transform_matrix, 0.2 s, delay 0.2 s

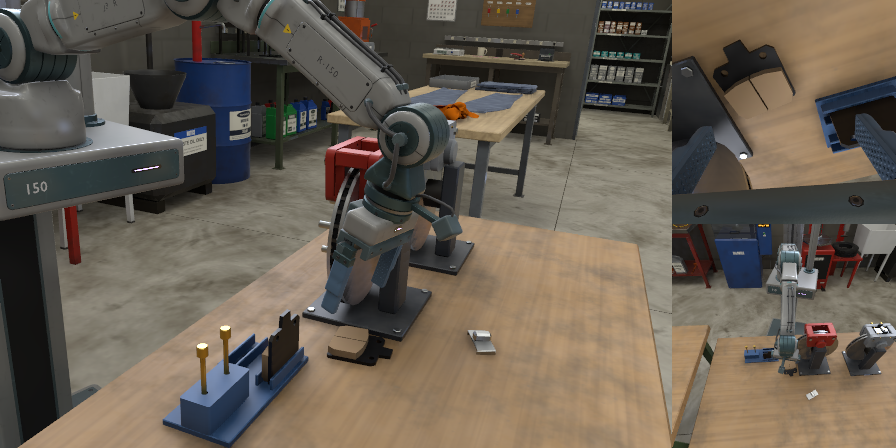R 669 115 859, -26 -6 -96, 6 -100 4, 110. Base. Camera 1093 -480 1195, -58 75 -32, 78 63 5
matrix: 0.964 0.062 -0.260 0.669 0.049 -0.997 -0.057 0.115 -0.263 0.043 -0.964 0.859; gripper: 0.110
base: 0.000 0.000 0.000

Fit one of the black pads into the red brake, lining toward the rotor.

matrix: 0.879 0.381 -0.289 0.672 0.362 -0.925 -0.117 0.130 -0.311 -0.002 -0.950 0.807
